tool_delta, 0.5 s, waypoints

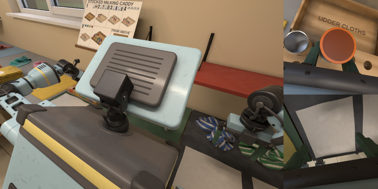R 338 403 275, 0 100 0, 87 0 -50, 110. L -393 502 883, 26 76 59, 91 0 -41, 44. Base. Camera 607, 3 57 82, 100 -5 0

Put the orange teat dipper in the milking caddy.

R500500500 L493499508500500500490
